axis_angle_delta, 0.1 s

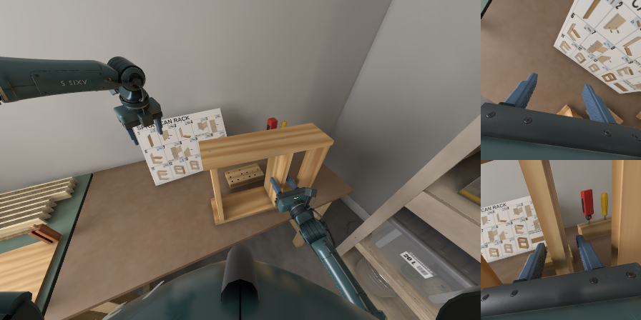R 520 -152 167, 96 29 0, 29 -96 0, 50. L 579 318 327, 18 20 -96, 74 -67 0, 75. Base. Head 0 42. Camera 113 0 634, 74 0 -67, 0 -100 0

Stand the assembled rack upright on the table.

right position: 2.4 0.7 0.1; rotation: -0.09 0.07 -0.99 0.5
left position: 0.0 0.0 0.0; rotation: 0.51 -0.86 0.08 0.1
base: 0.0 0.0 0.0
